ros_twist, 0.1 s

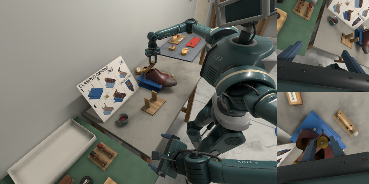R 475 -353 1009, 0 0 -100, -83 -56 0, 38. L 332 412 1077, 56 -48 -68, -29 -88 38, 110. Base. Camera 296 684 1634, 23 -71 -66, -97 -23 -9

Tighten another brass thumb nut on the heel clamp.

right_twist: {linear: {x: 0.000, y: 0.000, z: 0.000}, angular: {x: 0.00, y: 0.00, z: 0.00}}
right_gripper: {position: 0.042}
left_twist: {linear: {x: 0.000, y: 0.000, z: 0.000}, angular: {x: 0.00, y: 0.00, z: 0.00}}
left_gripper: {position: 0.110}
cmd_vel: {linear: {x: 0.000, y: 0.000}, angular: {z: 0.00}}
